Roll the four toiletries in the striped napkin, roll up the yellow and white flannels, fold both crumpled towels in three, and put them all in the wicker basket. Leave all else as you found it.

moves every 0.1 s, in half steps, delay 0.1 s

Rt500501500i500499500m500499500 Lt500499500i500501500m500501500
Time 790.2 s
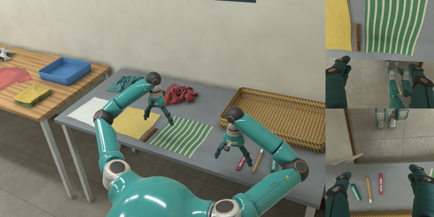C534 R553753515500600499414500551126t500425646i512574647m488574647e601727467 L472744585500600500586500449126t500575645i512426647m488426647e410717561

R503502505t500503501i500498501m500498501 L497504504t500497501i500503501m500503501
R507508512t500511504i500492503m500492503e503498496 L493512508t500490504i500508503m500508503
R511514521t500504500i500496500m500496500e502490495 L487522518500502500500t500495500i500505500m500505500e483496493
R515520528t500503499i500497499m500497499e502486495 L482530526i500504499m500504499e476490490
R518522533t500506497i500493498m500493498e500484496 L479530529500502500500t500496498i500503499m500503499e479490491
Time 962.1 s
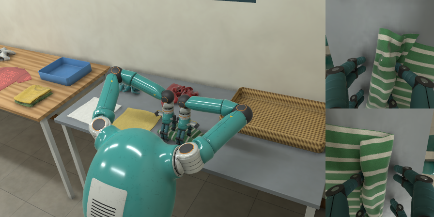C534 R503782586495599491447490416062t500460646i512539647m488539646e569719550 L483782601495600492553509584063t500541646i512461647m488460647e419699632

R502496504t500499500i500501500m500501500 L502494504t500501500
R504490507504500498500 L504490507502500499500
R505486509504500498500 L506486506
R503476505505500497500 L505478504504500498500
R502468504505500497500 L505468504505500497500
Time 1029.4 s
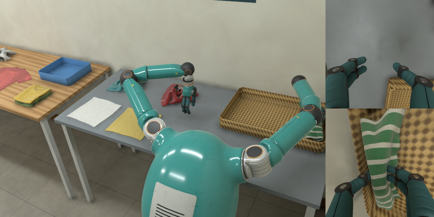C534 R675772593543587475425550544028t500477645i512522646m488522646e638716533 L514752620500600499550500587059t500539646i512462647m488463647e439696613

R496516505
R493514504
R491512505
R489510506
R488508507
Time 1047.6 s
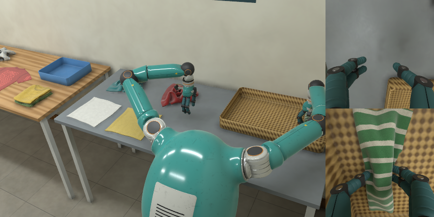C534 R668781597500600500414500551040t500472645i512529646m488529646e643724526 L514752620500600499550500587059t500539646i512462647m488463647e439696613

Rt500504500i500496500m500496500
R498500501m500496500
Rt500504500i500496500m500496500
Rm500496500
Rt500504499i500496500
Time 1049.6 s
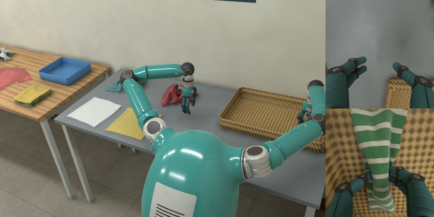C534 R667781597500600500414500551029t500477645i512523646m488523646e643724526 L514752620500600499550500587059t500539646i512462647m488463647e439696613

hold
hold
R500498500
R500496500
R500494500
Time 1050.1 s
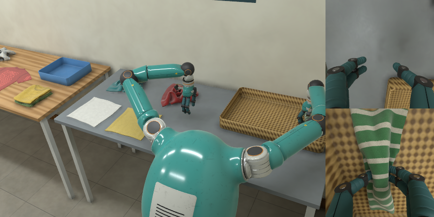C534 R667781597500600500414500551029t500477645i512523646m488523646e643724526 L514752620500600499550500587059t500539646i512462647m488463647e439696613

R500492500i500496499
R500490500
R500490500
R500490500
R500490500
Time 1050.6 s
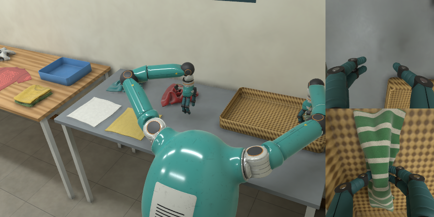C534 R667778597500600500414500551029t500477645i512523646m488523646e643723526 L514752620500600499550500587059t500539646i512462647m488463647e439696613

R498488501
R496484502
R496480502
R496480502
R495480503
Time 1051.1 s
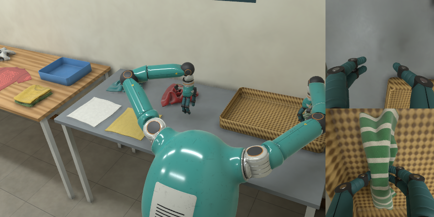C534 R667774598500600500414500551029t500477645i512523646m488523646e643721526 L514752620500600499550500587059t500539646i512462647m488463647e439696613

R495482503
R495480503
R496480502
R496484502
R496490502
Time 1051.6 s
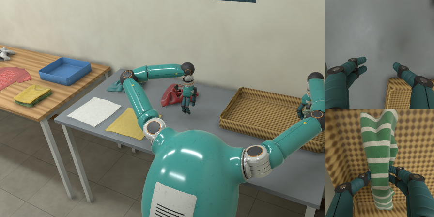C534 R666769598500600500414500551029t500477645i512523646m488523646e642719527 L514752620500600499550500587059t500539646i512462647m488463647e439696613

hold
hold
hold
hold
hold
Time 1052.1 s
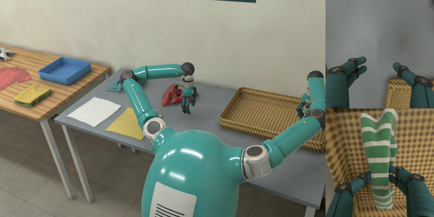C534 R665768599500600500414500551029t500477645i512523646m488523646e642719528 L514752620500600499550500587059t500539646i512462647m488463647e439696613

hold
hold
R498494501500498500500
R494486501500496500500
R490476499500492500500
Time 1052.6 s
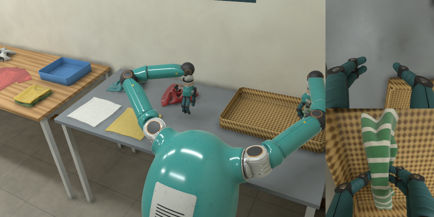C534 R665768599500600500413500550029t500477645i512523646m488523646e641718528 L514752620500600499550500587059t500539646i512462647m488463647e439696613

R488472499500490500500
R487470500500490500500
R486470499498490501500
R486470499500490500500
R487470500500492500500
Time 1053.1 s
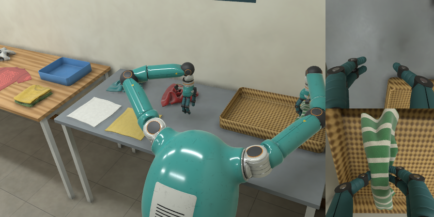C534 R662760599500600500409500542029t500477645i512523646m488523646e641715528 L514752620500600499550500587059t500539646i512462647m488463647e439696613

R484472500500490500500e495482498
R479474500500488500500e496484497
R471478497500486500500e500486491
R461480499501480502500
R452490496498476501500
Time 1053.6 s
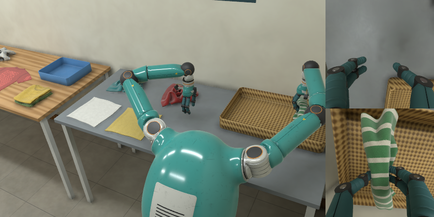C534 R656753599500600500405500531029t500477645i512523646m488523646e640711526 L514752620500600499550500587059t500539646i512462647m488463647e439697613

R446494497500476500500
R444498498500476500500
R444500498500476500500
R444500498500476500500
R446500497500476500500
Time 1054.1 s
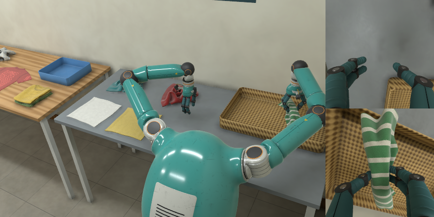C534 R641752598500600500400500509029t500477645i512523646m488523646e641711525 L514752620500600499550500587059t500539646i512462647m488463647e439697613

R446500497499476503500
R444500496499476503500
R444500496500476500500e496492505
R444500498500476500500
R444498498500476500500
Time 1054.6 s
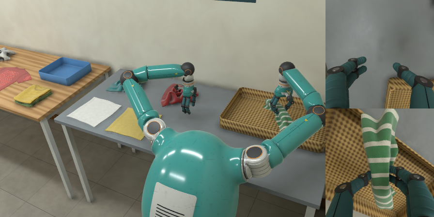C534 R626752597500600500401500486029t500477645i512523646m488523646e640710525 L514752620500600499550500587059t500539646i512462647m488463647e439697613

R444500498500476500500
R444500498500476500500
R444500498500476500500
R446498497500474500500
R446500497499474503500
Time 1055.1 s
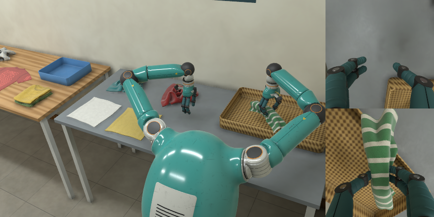C534 R611752597500600500407500464029t500477645i512523646m488523646e638710529 L514752620500600499550500587059t500539646i512462647m488463647e439697613

R444500498499476503500e489492513
R444500498500476500500e486492517
R444498498500476500500e485496519
R446500497500476500500
R444498498500476500500
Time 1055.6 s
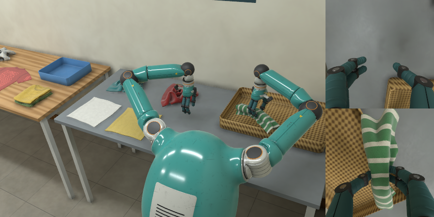C534 R596752596499600500417499444029t500477645i512523646m488523646e635709534 L514752620500600499550500587059t500539646i512462647m488463647e439697613

R444500496500476500500
R444500498500476500500
R444500498500476500500
R446498497500476500500
R446500497501476502500
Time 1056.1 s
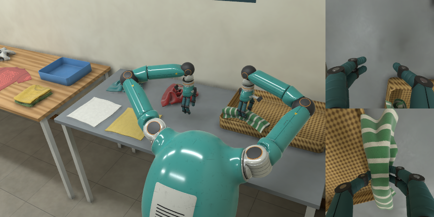C534 R581752596500600500432500427029t500477645i512523646m488523646e629709541 L514752620500600499550500587059t500539646i512462647m488463647e439697613

R444500498501476502500e476492522
R446500497500476500500
R458498498500480500500
R470500498500486500500
R484500500
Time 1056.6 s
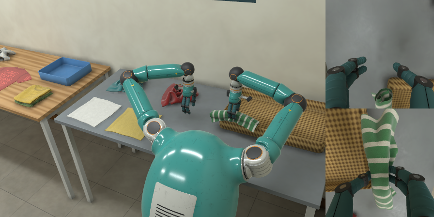C534 R568752595500600500448500414029t500477645i512523646m488523646e623708546 L514752620500600499550500587059t500539646i512462647m488463647e439697613

hold
hold
hold
hold
B499501500
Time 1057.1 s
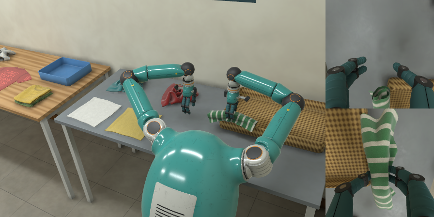C534 R567752595500600500450500414029t500477645i512523646m488523646e623708547 L514752620500600499550500587059t500539646i512462647m488463647e439697613

B499502500
B498504500
B497505500
B496506500
B496506500
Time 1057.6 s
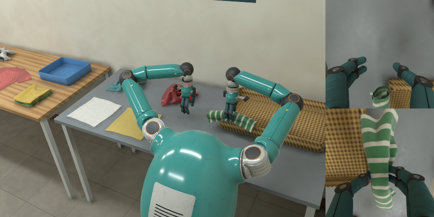C534 R565752595500600500450500414029t500477645i512523646m488523646e620708547 L512753620500600499550500587059t500539646i512462647m488463647e437697613

B496507500
B495508500
B495509500
B495509500
B494509500
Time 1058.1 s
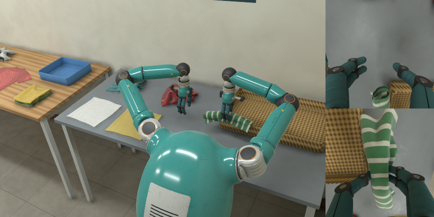C534 R560752595500600500450500414029t500477645i512523646m488523646e615708547 L507752619500600499550500587059t500539646i512462647m488463647e432697613

B494509499
B495508499
B496508500
B496507500
B496506500
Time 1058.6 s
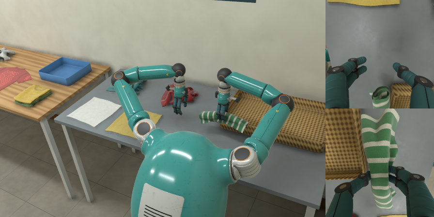C534 R554752595500600500450500414029t500477645i512523646m488523646e610708546 L502753619500600499550500587059t500539646i512462647m488463647e427697613

B496505500
B497505500
hold
B499502500
hold
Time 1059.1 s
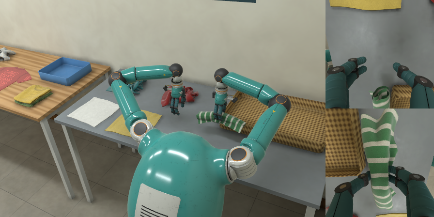C534 R552752595500600500450500414029t500477645i512523646m488523646e608708546 L499752619500600499550500587059t500539646i512462647m488463647e424697613

B499501500
B499502500
B498503500
B497505500
B496506500
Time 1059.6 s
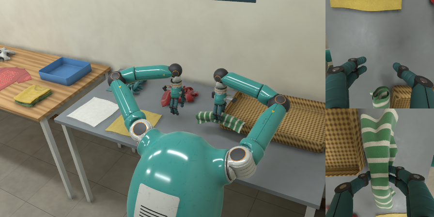C534 R550752595500600500450500414029t500477645i512523646m488523646e606708546 L498753619500600499550500587059t500539646i512462647m488463647e423697613

B496507500
B496507500
B495508500
B495509500
B495509500
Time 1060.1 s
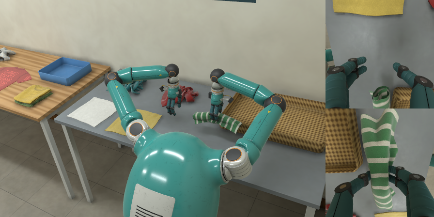C534 R546752595500600500450500414029t500477645i512523646m488523646e601708546 L493752619500600499550500587059t500539646i512462647m488463647e418697613

B495509500
B494508500
B495508499
B495508499
B496507500
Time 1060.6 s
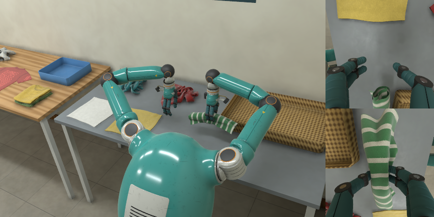C534 R541752594500600500449500414029t500477645i512523646m488523646e596708546 L488752619500600499550500587059t500539646i512462647m488463647e413697613

B496506500
B497505500
B498504500
B498503500
hold
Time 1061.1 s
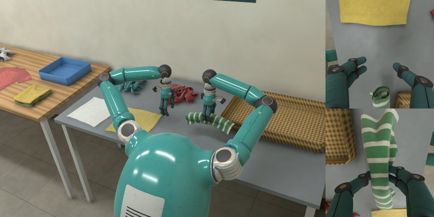C534 R537752595500600500449500414029t500477645i512523646m488523646e593708546 L485752619500600499550500587059t500539646i512462647m488463647e410697613

hold
B500501500
B499503500
B497504500
B496505500
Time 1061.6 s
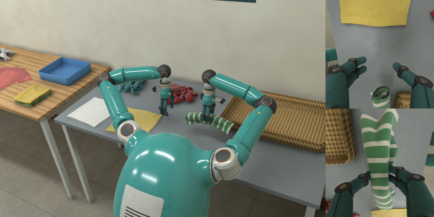C534 R536752595500600500449500414029t500477645i512523646m488523646e592708546 L484753619500600499550500587059t500539646i512462647m488463647e408697613

B496506500
B496507500
B495508500
B495509500
B495509500
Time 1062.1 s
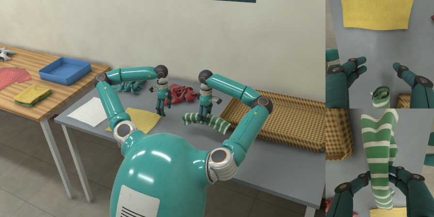C534 R532752594500600500449500414029t500477645i512523646m488523646e587708546 L479753619500600499550500587059t500539646i512462647m488463647e404697613

B495509500
B495509500
B495508500
B495507500
B495507500
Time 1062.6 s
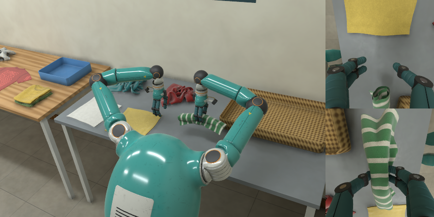C534 R526752594500600500449500414029t500477645i512523646m488523646e582708546 L474752619500600499550500587059t500539646i512462647m488463647e398697612

B496507500
B497505500
B498504500
B498503500
hold
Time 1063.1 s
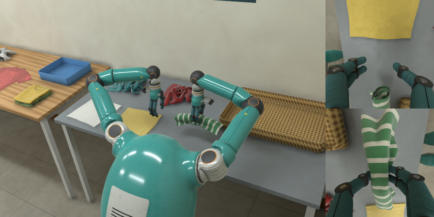C534 R523752594500600500449500414029t500477645i512523646m488523646e579708546 L470752619500600499550500587059t500539646i512462647m488463647e395697612

hold
B499501500
B498503499
B498504499
B497505500
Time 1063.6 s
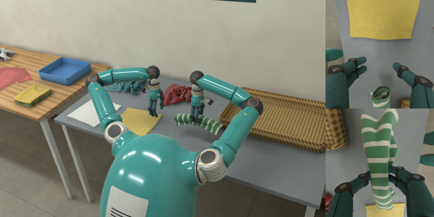C534 R522752594500600500449500414029t500477645i512523646m488523646e578708545 L470752619500600499550500586059t500539646i512462647m488463647e394697612

B496506500
B496508500
B495508500
B495508500
B495509500
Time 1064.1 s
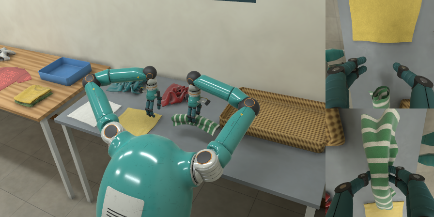C534 R517752594500600500449500414029t500477645i512523646m488523646e573708545 L465753619500600499550500586059t500539646i512462647m488463647e390697612

B495509500
B494509500
B495508500
B495508500
B496507500
